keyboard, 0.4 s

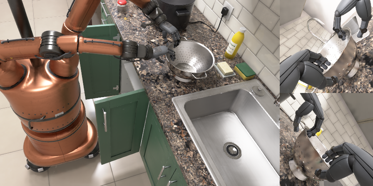R 191 707 803, 56 82 14, 78 -57 26, 29, tips 13 18 104, 18 60 105, 3 60 105, -10 61 102. L 221 707 913, 28 92 -26, -73 38 57, 30, tips 13 -18 104, 18 -60 105, 3 -60 105, -10 -61 102. Camera 1735, 7 77 64, 100 -9 0

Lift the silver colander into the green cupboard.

R> d4 f15 w1 x11 thumb 0 3 0 index 0 -6 0 middle 0 -6 0 ring 0 -8 0 L> d3 f15 s3 x11 thumb 0 -3 0 index 0 6 0 middle 0 6 0 ring 0 7 0
